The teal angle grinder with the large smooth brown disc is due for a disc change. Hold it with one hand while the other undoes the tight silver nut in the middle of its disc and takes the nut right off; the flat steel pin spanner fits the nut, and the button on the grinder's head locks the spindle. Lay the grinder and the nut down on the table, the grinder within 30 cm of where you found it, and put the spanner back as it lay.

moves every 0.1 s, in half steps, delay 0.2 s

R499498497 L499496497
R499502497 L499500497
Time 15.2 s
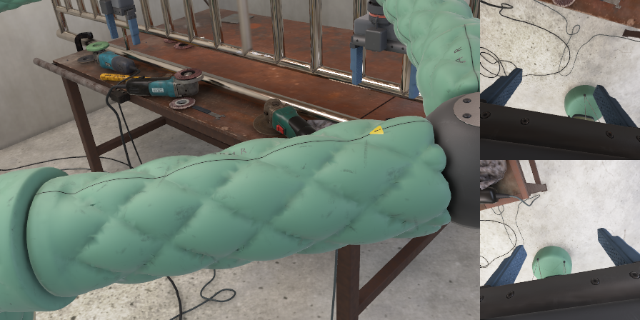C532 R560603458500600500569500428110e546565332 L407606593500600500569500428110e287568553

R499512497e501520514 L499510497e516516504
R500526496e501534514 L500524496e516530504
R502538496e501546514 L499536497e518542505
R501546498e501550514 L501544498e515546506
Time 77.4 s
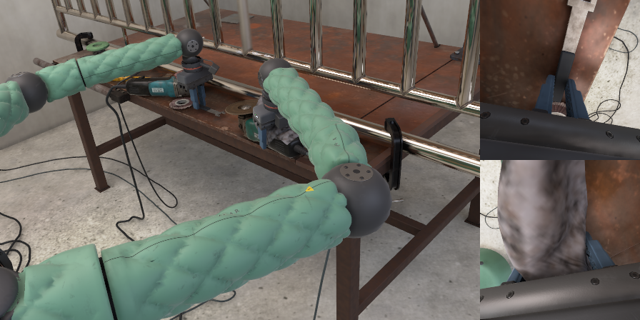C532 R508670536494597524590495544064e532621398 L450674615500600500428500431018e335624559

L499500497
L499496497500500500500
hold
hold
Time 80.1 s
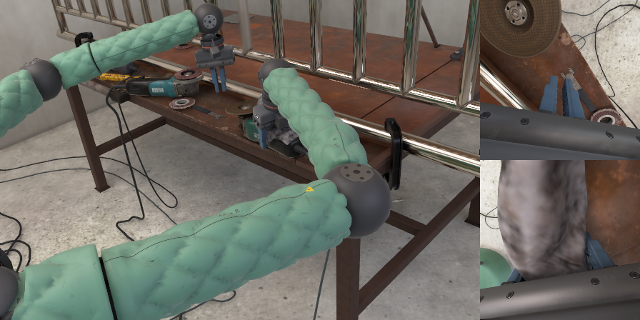C532 R508670536493597524590495544064e532621398 L473651589506600495401506516010e350616558

L531496462499536497500
L532496460499536497500
L531496462500536496500e543506491
L531496462500536496500e541506490
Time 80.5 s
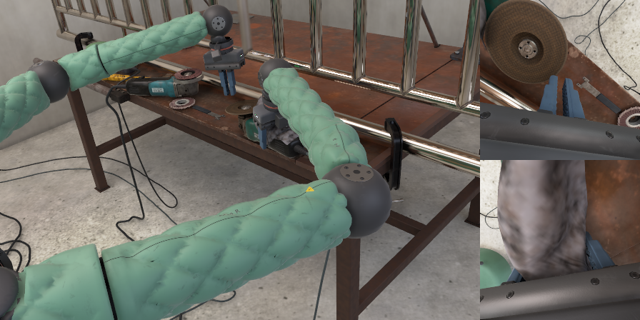C532 R508670536494597524590495544064e532621398 L481651581505600492410508542010e356617556

L529496463499534497500e544506489
L527496467497532496500e540506489
L520496475499524497500
L512496481500514500500
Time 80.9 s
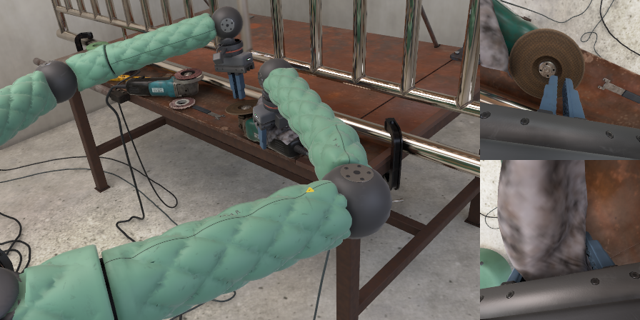C532 R508670536494597524590495544064e532621398 L487652574506599490425511565010e361616555

L506496489500506500500
hold
L499496497
hold
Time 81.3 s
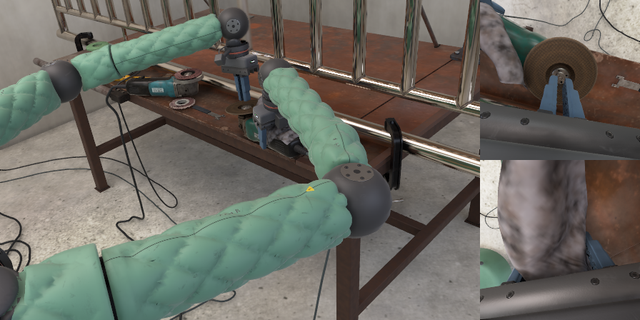C532 R508670536493597524590495544064e532621398 L490651571505599489431512572010e363616555

L499498497
L500510496
L500522496500504500500
L500518496501520498500
L500504496503538495500
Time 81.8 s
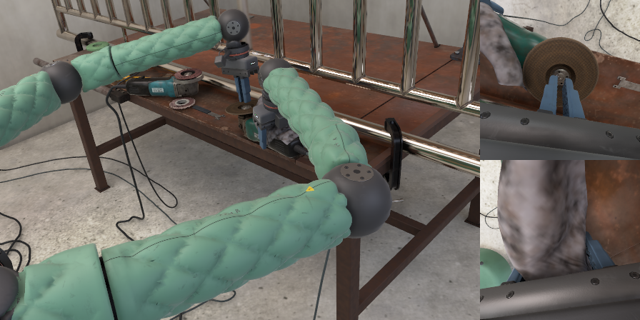C532 R508670536494597524590495544064e532621398 L490654570505599489432512572010e363618555

L500496496503546495500
L499496497503544495500
L499502497502526496500
L499510497
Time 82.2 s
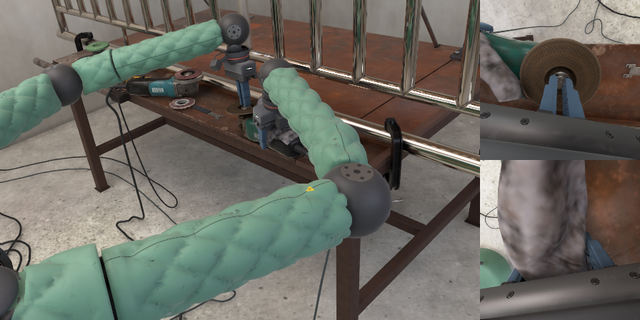C532 R508670536494597524590495544064e532621398 L490655570505599489458512590010e363619555

L500512496500502500500
L500512496500496500500
L502514496498474504500e516506495
R501492498500500500500 L502514496496446507500
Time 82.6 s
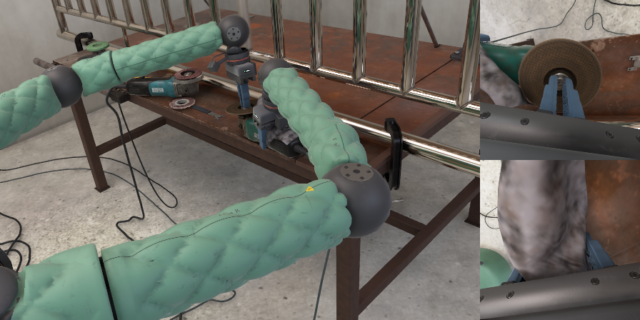C532 R508670536494597524590495544064e532621398 L490657570506599489460512591010e363620555

L500514496495420509500
L500514496494404511500
R501490498 L500514496493398512500e516510495
L500514496493394512500e516512495
